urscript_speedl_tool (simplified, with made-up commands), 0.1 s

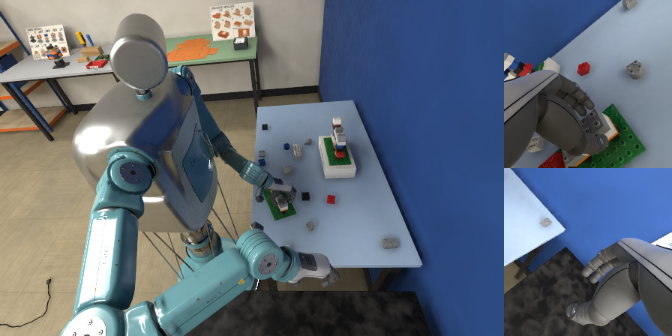R 66 636 250, 0 100 0, 100 0 9, 47, tips 15 16 124, 21 78 125, 4 78 125. L 30 853 651, 0 100 -1, -96 0 -27, 43, tips 15 -18 124, 21 -75 125, 4 -75 124. Base. Camera 926, -8 70 71, 99 11 0

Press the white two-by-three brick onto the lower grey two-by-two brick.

right: speedl(in_tool([0.000, 0.000, 0.000, 0.00, 0.00, 0.00]), a=5)
right: rq_move(129)
right: set_thumb([0.000, 0.000, 0.000])
right: set_index([0.000, 0.000, 0.000])
right: set_middle([0.000, 0.000, 0.000])
left: speedl(in_tool([-0.011, -0.005, -0.111, 0.00, 0.00, 0.00]), a=5)
left: rq_move(129)
left: set_thumb([0.000, 0.000, 0.000])
left: set_index([0.000, 0.000, 0.000])
left: set_middle([0.000, 0.000, 0.000])
set_base([0.000, 0.000, 0.00])
